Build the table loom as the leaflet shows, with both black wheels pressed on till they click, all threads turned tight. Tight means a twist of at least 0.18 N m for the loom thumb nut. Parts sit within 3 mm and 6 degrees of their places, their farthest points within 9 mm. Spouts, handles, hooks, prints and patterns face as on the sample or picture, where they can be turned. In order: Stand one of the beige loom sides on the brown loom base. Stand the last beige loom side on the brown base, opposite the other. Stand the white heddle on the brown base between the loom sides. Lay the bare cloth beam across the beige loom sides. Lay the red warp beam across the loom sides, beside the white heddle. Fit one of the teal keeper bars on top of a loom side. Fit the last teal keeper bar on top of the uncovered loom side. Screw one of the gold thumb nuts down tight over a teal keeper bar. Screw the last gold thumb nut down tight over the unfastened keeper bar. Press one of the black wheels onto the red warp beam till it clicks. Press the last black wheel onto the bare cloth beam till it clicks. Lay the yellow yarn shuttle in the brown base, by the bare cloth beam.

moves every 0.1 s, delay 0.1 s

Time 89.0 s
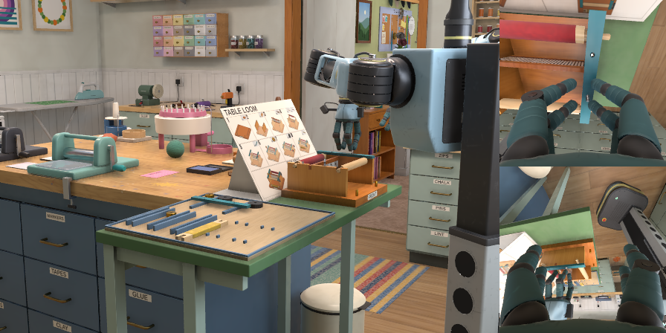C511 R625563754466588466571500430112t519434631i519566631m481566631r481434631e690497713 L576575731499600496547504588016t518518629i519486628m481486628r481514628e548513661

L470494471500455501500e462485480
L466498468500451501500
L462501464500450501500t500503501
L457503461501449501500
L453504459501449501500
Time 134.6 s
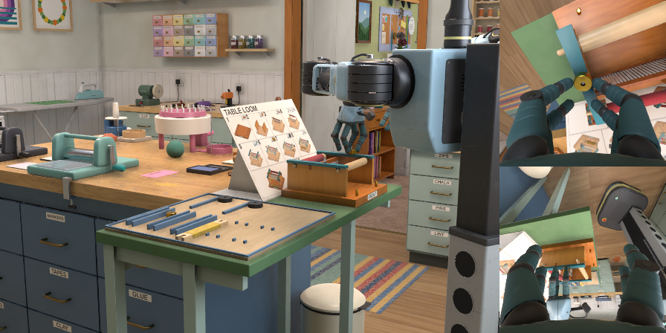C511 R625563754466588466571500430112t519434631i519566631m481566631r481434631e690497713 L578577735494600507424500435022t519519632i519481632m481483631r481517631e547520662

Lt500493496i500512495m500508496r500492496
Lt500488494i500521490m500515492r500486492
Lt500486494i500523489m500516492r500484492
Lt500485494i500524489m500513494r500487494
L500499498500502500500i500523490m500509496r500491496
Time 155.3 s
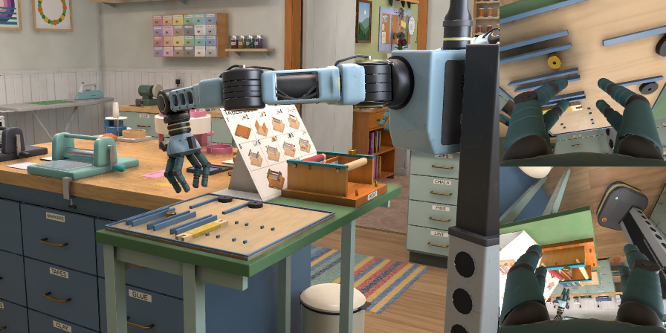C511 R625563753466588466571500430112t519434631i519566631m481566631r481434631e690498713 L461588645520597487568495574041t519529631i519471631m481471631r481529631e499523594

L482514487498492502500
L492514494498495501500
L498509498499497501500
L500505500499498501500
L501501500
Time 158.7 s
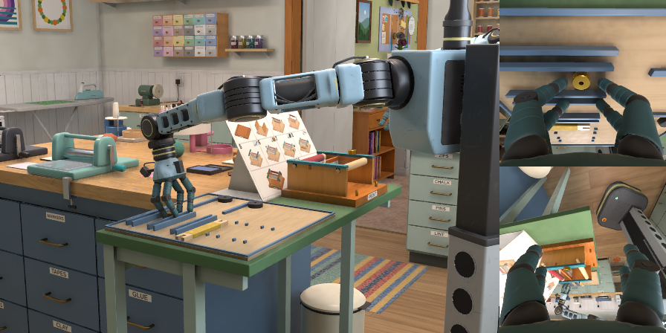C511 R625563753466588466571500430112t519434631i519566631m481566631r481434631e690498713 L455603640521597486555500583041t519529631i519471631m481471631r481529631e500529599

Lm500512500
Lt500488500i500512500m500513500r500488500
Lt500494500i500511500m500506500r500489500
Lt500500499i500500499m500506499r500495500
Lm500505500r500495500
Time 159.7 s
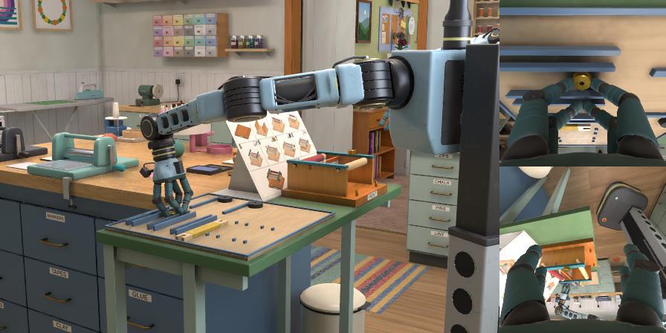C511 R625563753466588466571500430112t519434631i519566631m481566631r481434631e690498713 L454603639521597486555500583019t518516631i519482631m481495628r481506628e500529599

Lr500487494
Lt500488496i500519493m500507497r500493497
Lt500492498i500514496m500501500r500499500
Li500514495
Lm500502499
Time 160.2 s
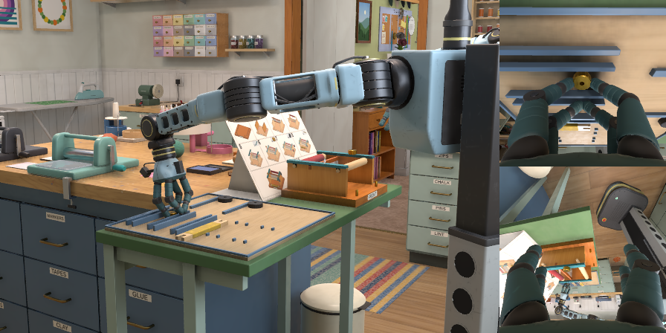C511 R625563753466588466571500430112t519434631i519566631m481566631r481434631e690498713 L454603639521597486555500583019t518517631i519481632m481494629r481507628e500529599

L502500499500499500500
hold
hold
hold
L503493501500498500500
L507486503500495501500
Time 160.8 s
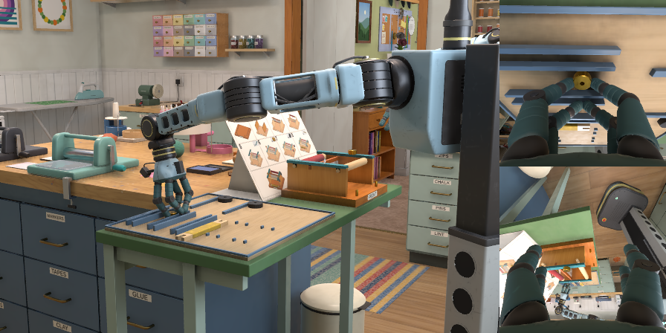C511 R625563753466588466571500430112t519434631i519566631m481566631r481434631e690498713 L455603639521597486554500584019t518517632i519482632m481494629r481507628e500529599

L518481509500492502500
L531479515501488502500
L544479522501481503500t500490496i500515495m500504498r500496498
L553478527501474503500t500488496i500517494m500506497r500494497
L558479530501472503500t500487495i500520492m500508496r500492496
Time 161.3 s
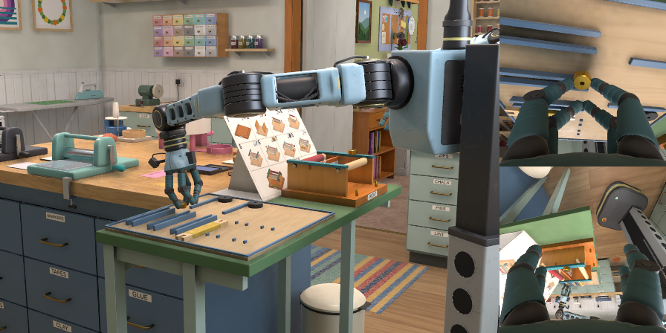C511 R625563753466588466571500430112t519434631i519566631m481566631r481434631e690498713 L463596644520597490542501591019t518517632i519482632m481494629r481507628e499526591

L561480531501473502500t500486495i500522491m500510495r500490495
L561480532501474502500t500485494i500524490m500512494r500489495
L562480532501475501500t500483493i500526488m500513493r500487493e499494501
L562481532501475500500e499495506
L562481532502475500500e498495511
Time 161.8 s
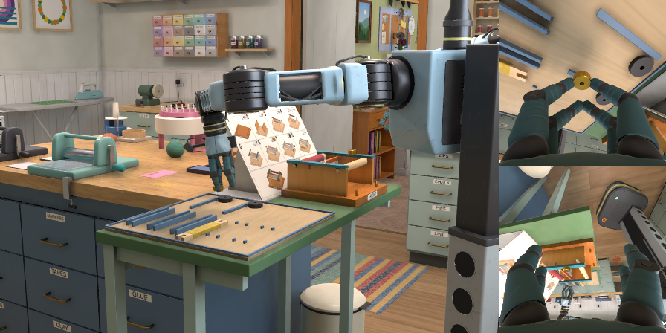C511 R625563753466588466571500430112t519434631i519566631m481566631r481434631e690498713 L490587659517598499501501600018t518516631i519482632m481495628r481506628e500523586

L562481532502475499500
L562481532502475499500
L562481532501475499500
L562481532502475499500
L562481532502475498500
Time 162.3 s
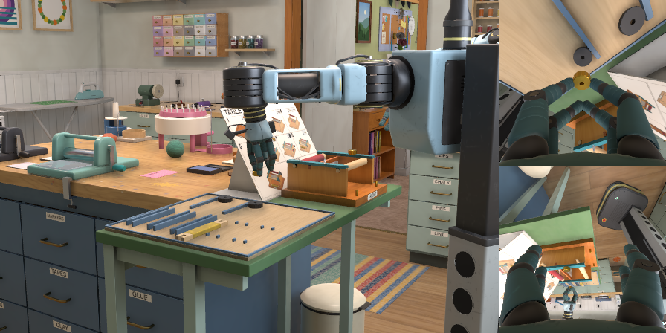C511 R625563753466588466571500430112t519434631i519566631m481566631r481434631e690498713 L516580673516598507465499594018t518516631i519482632m481495628r481506628e499521594

L562481532502475498500e501494539
L561481532502474497500e504493541
L560481531503474497500e506493544
L558483529503473496500e508492542
L553486526503473496500e510495541
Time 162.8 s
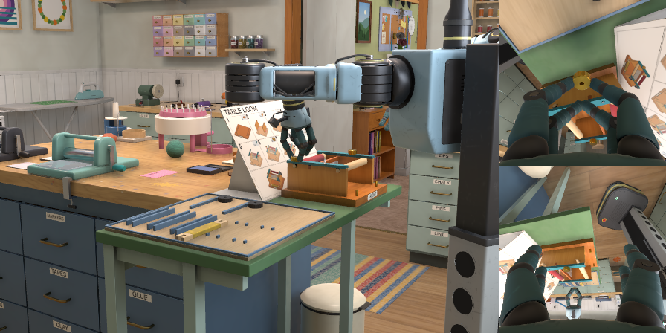C511 R625563754466588466571500430112t519434631i519566631m481566631r481434631e690497713 L542572687514598516433498574018t518516631i519482632m481495628r481506628e501519611

L544493522502479497500e511496537
L535499517501487497500
L521506510501493498500
L510510504501496499500
L503509500501497499500t500489496i499520492m500507497r500493497
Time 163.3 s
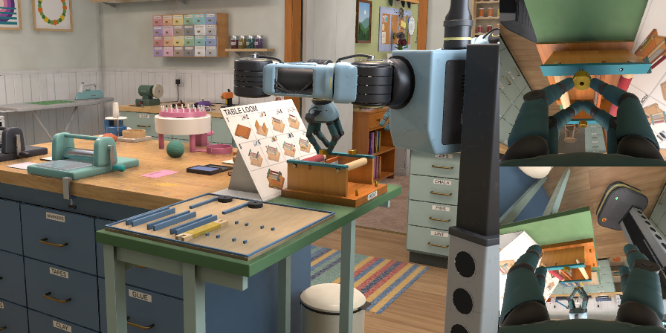C511 R625563754466588466571500430112t519434631i519566631m481566631r481434631e690498713 L558571695513597521417499556018t518516631i519482632m481495628r481506628e504518622

Lt500492498i499514495m500501499r500499500
hold
Li499514495
Li499514495r500498499
hold
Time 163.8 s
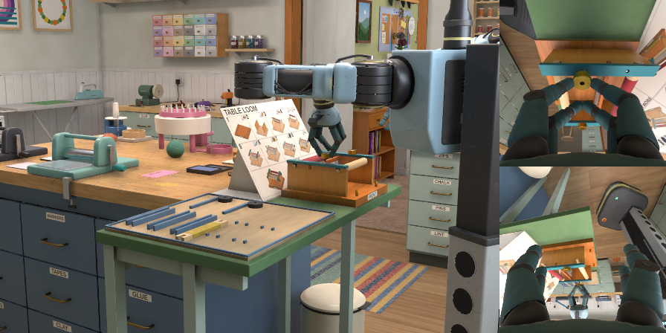C511 R625563754466588466571500430112t519434631i519566631m481566631r481434631e690498713 L558573695513597522416499554019t518517632i519481632m481493628r481507628e504519622

hold
hold
hold
L499499498
L498500498
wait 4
L499500499499500501500
L499502498
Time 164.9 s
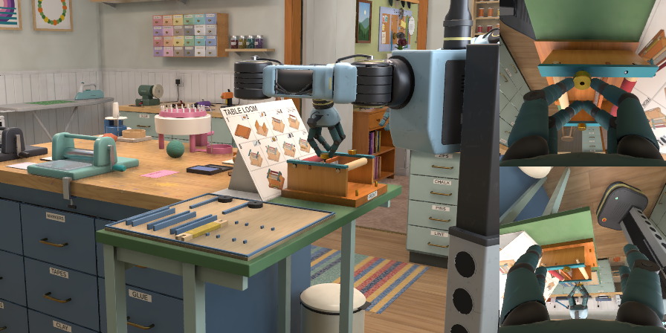C511 R625563754466588466571500430112t519434631i519566631m481566631r481434631e690498713 L557573695513597521416499554019t518517632i519481632m481493628r481507628e504519622

L499503498
L499504498
L500504499
L500504499
L500505499
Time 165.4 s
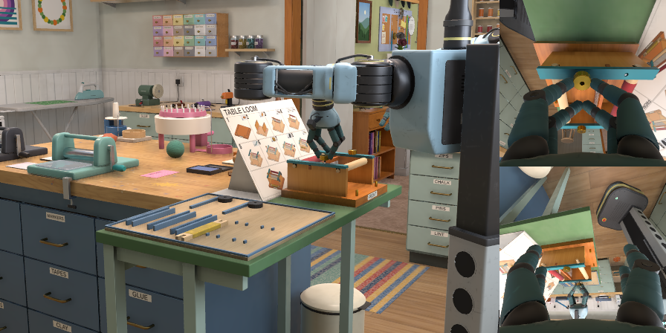C511 R625563754466588466571500430112t519434631i519566631m481566631r481434631e690498713 L557574695513597521416499554019t518517632i519481632m481493628r481507628e504520622

L500504499
L500503498
hold
Li499514495
L500500499i499514495
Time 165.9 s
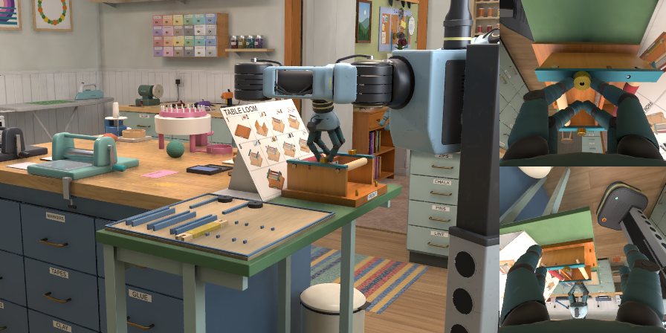C511 R625563754466588466571500430112t519434631i519566631m481566631r481434631e690498713 L557576695512597521416499554019t518517632i519481632m481493628r481507628e504520622

Li499514495
Li499514495
L501500498500507500500i499514495
L502500497500520500500i499514495
L503500496500537500500i499514495
L504500494500552500500i499514495
L504500492500562500500t501490496i499516494m500505498r500496498
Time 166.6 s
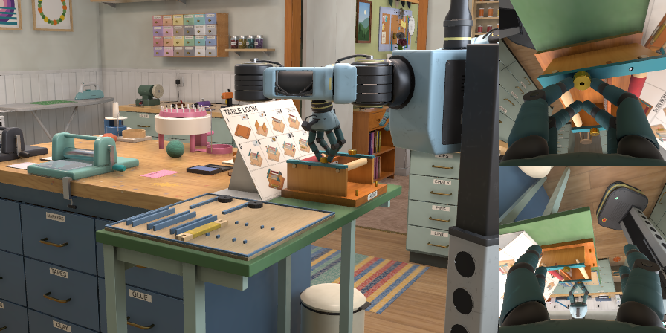C511 R625563754466588466571500430112t519434631i519566631m481566631r481434631e690498713 L558576694517597516434499575019t518517632i519481632m481493628r481507628e504521622

L504500491500567500500t501488496i499519493m500507497r500493497
L502500490500569499500t500487495i499521492m500509496r500491496
L500500490500570499500t500486494i499524490m500511495r500490495e508499517
L498500490500570499500t500485494i499526489m500513494r500488494
L496500491501570500500t500484493i499527488m500513493r500487493
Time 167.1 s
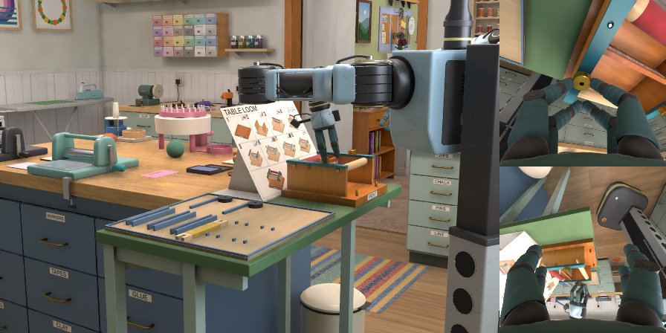C511 R625563754466588466571500430112t519434631i519566631m481566631r481434631e690498713 L559576690523597494526500597018t519516631i519481632m481494628r481506628e506522627

L495500492501569500500i499526488m500513493
L493500493500569500500i499526488
L492500495500569500500i499526488
L491500496500569500500i499526488
L490500498500569500500
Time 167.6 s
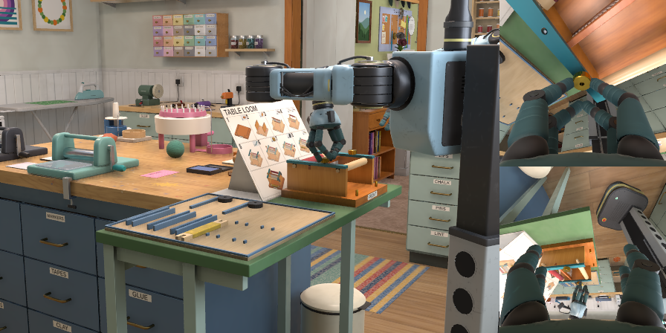C511 R625563754466588466571500430112t519434631i519566631m481566631r481434631e690498713 L556576687505597477598500519018t519516631i519482632m481495628r481506628e511522635

L490500500500569500500
L490500502500570500500e505492507
L491500503500569500500
L492500505500569500500
L494500506500569500500
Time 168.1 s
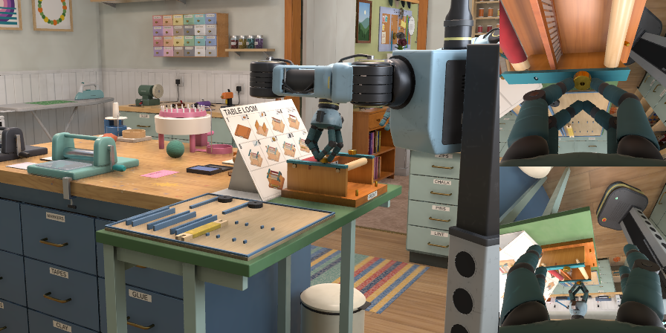C511 R625563754466588466571500430112t519434631i519566631m481566631r481434631e690497713 L552576688483597483568500426018t519517631i519482631m481495628r481506628e513519638

L495500507500569500500
L497500507500569500500
L498500507500566500500
L500500506500561500500
L501500505500548500500t500492498i499513496m500507497r500493497
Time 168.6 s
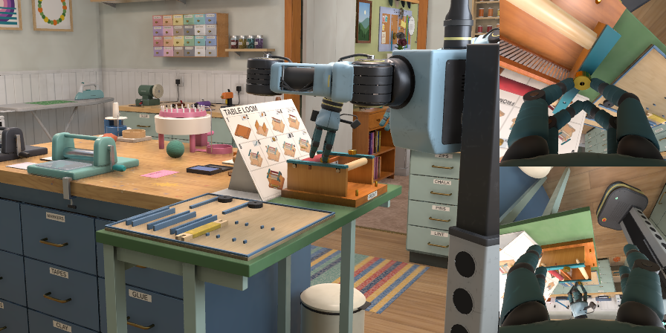C511 R625563754466588466571500430112t519434631i519566631m481566631r481434631e690497713 L551576692477597505476500403018t519516631i519482631m481495628r481506628e510518634

L501500503500530500500t500501500i500501500m500499500r500499500
L500500501500515500500t500502500i500498500m500498500r500502500
Lt500504500i500496500m500496500r500504500
Lt500509499i500491499m500487501r500514501
Lt500509499i500491499m500485502r500515502
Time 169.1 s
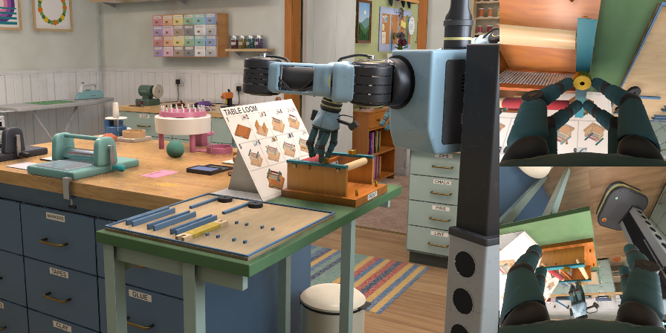C511 R625563754466588466571500430112t519434631i519566631m481566631r481434631e690497713 L551576693479597511451499413025t519520631i519479632m481491628r481509628e509518632

Lt500504500i500496500m500487502r500513502
Li500501500m500492501r500508501
L500499498500498500500i500502500m500495501r500505501
L499498497500486499500
L499497495499471498500
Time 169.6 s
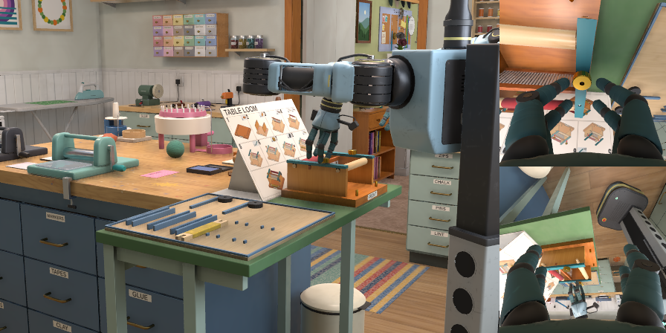C511 R625563754466588466571500430112t519434631i519566631m481566631r481434631e690497713 L551576693479597511452499412036t519526631i519474631m481476631r481524631e509518632

L499497493499453497500
L499497491500441497500m500499500
L500498490500433497500e504502506
L502499489501430497500e503502504
L504500489502429497500
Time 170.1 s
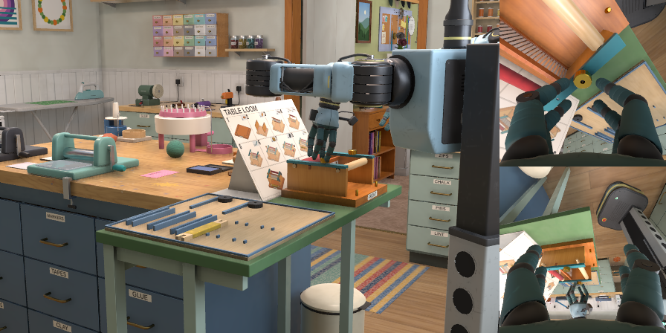C511 R625563754466588466571500430112t519434631i519566631m481566631r481434631e690497713 L551575690481598495526499403035t519526631i519474631m481475631r481525631e511518634

L505500490502429498500
L507500492503429498500
L508500494503429499500
L510500495504428499500
L510500497504428500500e495501493
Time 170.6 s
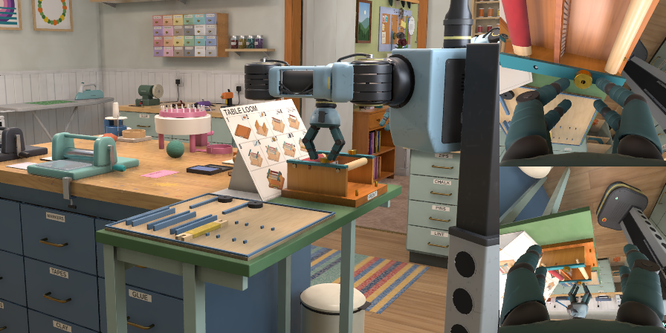C511 R625563754466588466571500430112t519434631i519566631m481566631r481434631e690497713 L554575687496599486596500474035t519526631i519474631m481474631r481525631e510520633

L510500499503429500500
L510500501503429501500
L509499504502429501500
L508500506502428501500
L506500507501428501500
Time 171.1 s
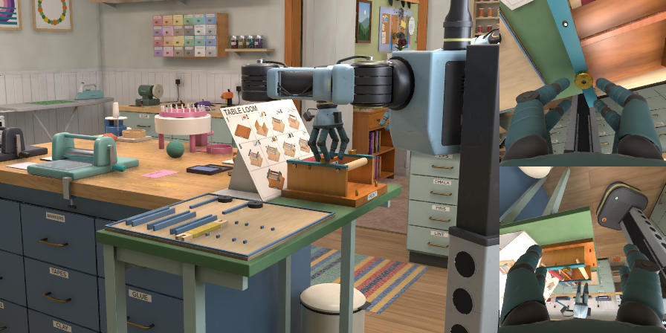C511 R625563754466588466571500430112t519434631i519566631m481566631r481434631e690498713 L558576688507600493571500571035t519526631i519474631m481474631r481525631e508521630

L504500509500428501500
L502500509500429500500
L500500509500429500500e500496501
L497499509500429500500
L495499508500429500500
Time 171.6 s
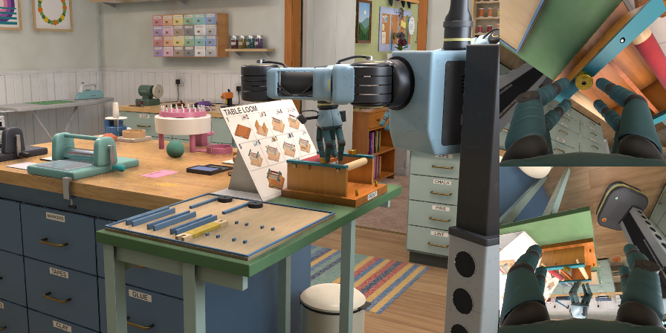C511 R625563754466588466571500430112t519434631i519566631m481566631r481434631e690498713 L559576692508600502474500596035t519526631i519474631m481474631r481525631e508521630

L493500507500429500500
L492500505500428500500
L491501503500428500500
L490501501501429500500
L490502499501435500500
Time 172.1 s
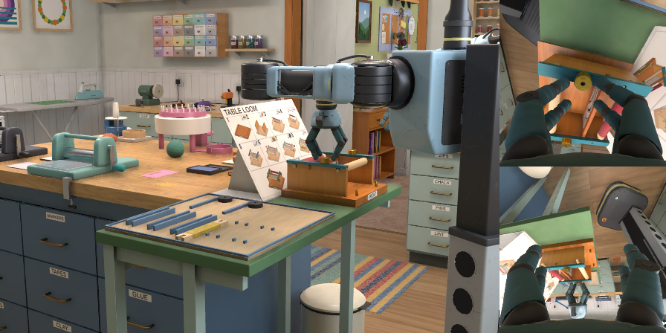C511 R625563754466588466571500430112t519434631i519566631m481566631r481434631e690498713 L556576695501600508401500515035t519526631i519474631m481474631r481525631e508520630

L491503498500443500500t500494500i500506500m500506500r500494500e500499501
L494502498500460500500t500488500i500512500m500512500r500488500e501499502
L497501498500476500500t500488500i500512500m500512500r500488500e501498501
L499500498500489500500t500494500i500506500m500506500r500495500
Lt500498498i500506497m500503498r500497498
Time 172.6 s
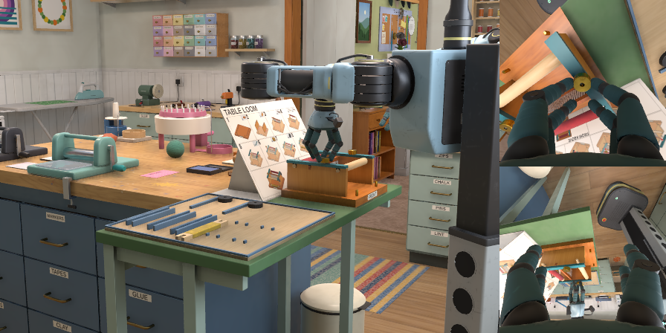C511 R625563754466588466571500430112t519434631i519566631m481566631r481434631e690498713 L553577695497600508408500461020t519517632i519481632m481485631r481515631e508520630

Lt500492495i500515493m500510494r500490494
Lt500487493i500522489m500517491r500483491
Li500520491m500514493r500486493
Lt500485494i500522490m500511495r500489495
L501499499500508500500t500485495i500522491m500509496
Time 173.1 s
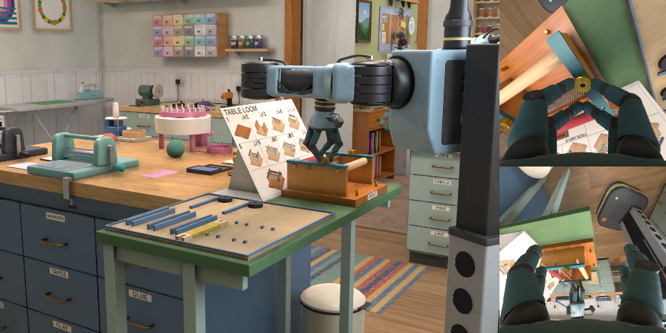C511 R625563754466588466571500430112t519434631i519566631m481566631r481434631e690498713 L553577695497600508409500459018t519517630i519482630m481494626r481506626e508520630

L503499500500521500500
L505499500500538500500r500491496
L508500500500554500500
L510500498500564500500
L510500496500569500500
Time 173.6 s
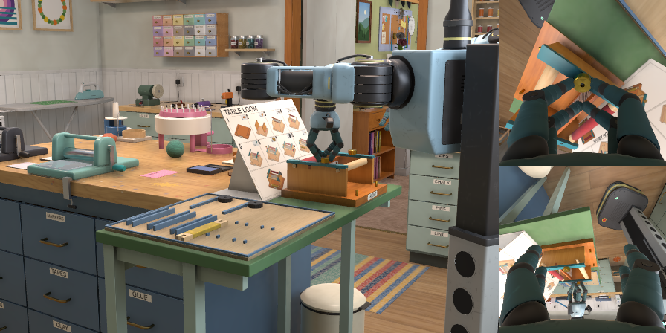C511 R625563754466588466571500430112t519434631i519566631m481566631r481434631e690498713 L555577695501600508401500514018t519517630i519482631m481494626r481505627e508520630

L510499494501571500500
L509499492501572500500e499500499
L507500490500572500500e500498501
L505500489500572500500
L504500488500572500500
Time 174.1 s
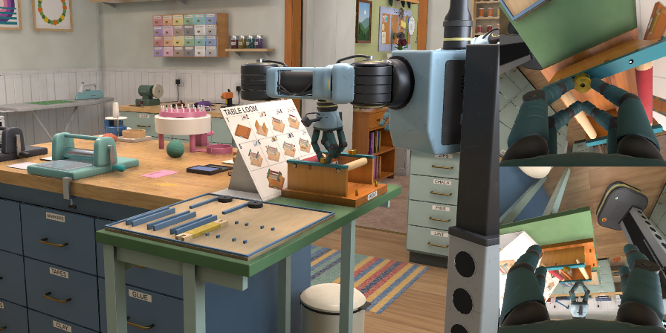C511 R625563754466588466571500430112t519434631i519566631m481566631r481434631e690498713 L559577692508600503463500593018t519517630i519482631m481494627r481505627e508520630

L501500488500572500500
L499500488500572500500
L497500488500572500500
L495500489500571500500
L493500491500571500500
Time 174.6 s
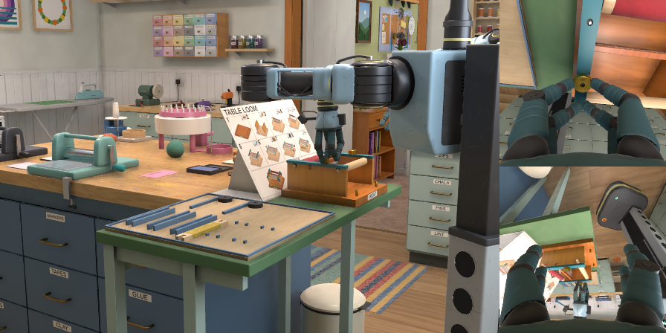C511 R625563754466588466571500430112t519434631i519566631m481566631r481434631e690498713 L559577688507600496554500584018t519517630i519482631m481494627r481505627e508521630

L492500493500572500500
L490500495499572500500e501498502
L490500497499572500500e501497502
L489500499500572500500e501496502
L489500501500572500500e500497501
